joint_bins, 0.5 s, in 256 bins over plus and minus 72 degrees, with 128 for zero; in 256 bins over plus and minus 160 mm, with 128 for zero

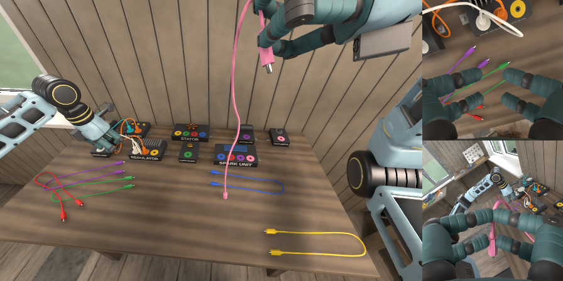R joints 77 15 -11 119 91 -94 132, 343 -15 501, 20 93 -31, 85 -32 -43, 0, tips 19 -5 109, 19 6 109, -19 10 106, -19 -11 106. L joints 65 72 -51 101 84 -96 96, 487 376 147, 16 -6 -99, -34 -94 0, 21, tips 19 19 109, 19 -19 109, -19 -19 109, -19 19 109. Torso joints 642. Base. Camera 136 6 528, 73 6 -68, 8 -100 0

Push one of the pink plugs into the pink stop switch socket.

128 128 128 128 128 128 128 0 128 128 128 128 128 128 128 128 128 128 128 128 128 128 128 128 128 128 128 49 128 128 128 128 128 128 128 128 128 128 128 128 128 128 74 128
